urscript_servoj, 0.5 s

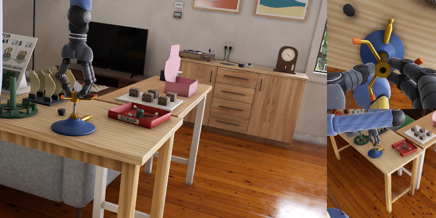R joints 72 97 -89 120 -75 -7 -107, 425 -663 142, 0 0 -100, -77 -64 0, 21, tips 0 -22 176, 15 22 178, -15 20 177. Torso joints 803. Base. Camera -625 -103 431, 70 -67 -26, -66 -74 12
servoj([1.2640, 1.6989, -1.5493, 2.0981, -1.3049, -0.1135, -1.8751])
rq_move(220)
set_thumb([0.000, -0.022, 0.176])
set_index([0.015, 0.022, 0.178])
set_middle([-0.015, 0.020, 0.177])
set_torso([0.803])
set_base([0.000, 0.000, 0.0000])

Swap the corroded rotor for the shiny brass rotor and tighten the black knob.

servoj([1.2481, 1.6936, -1.5615, 2.0923, -1.2794, -0.1260, -1.8792])
rq_move(245)
set_thumb([0.000, -0.009, 0.170])
set_index([0.015, 0.009, 0.174])
set_middle([-0.015, 0.009, 0.174])
set_base([0.000, 0.000, 0.0001])
